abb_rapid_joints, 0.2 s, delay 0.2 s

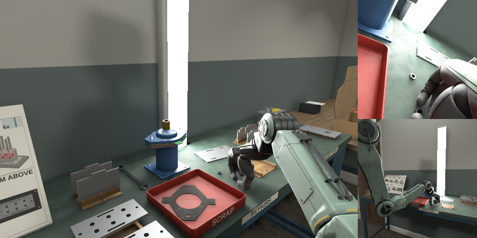R joints 13 3 109 4 -73 -6, 595 -84 -2, 4 -1 -100, 99 -11 4, 5, tips 22 39 128, 24 74 130, 8 52 90, -13 48 80. Torso joints 667. Base. Camera 54 292 396, 91 -30 -28, -32 -95 0
MoveAbsJ [13.0,3.5,109.0,4.2,-73.5,-6.3], vmax, fine, tool0;
g_MoveTo 4.9;
Set_thumb [22.2,39.3,128.4];
Set_index [23.8,74.3,130.3];
Set_middle [8.0,52.3,89.7];
Set_ring [-13.3,48.4,79.8];
Set_torso [667.1];
Set_base [0.0,0.0,0.0];

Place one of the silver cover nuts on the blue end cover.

MoveAbsJ [13.0,3.5,109.1,4.2,-73.6,-6.3], vmax, fine, tool0;
g_MoveTo 0.0;
Set_thumb [22.1,42.5,128.3];
Set_index [23.9,67.3,130.4];
Set_middle [7.8,52.3,90.3];
Set_ring [-13.3,48.5,80.4];
Set_base [-0.1,0.0,0.0];
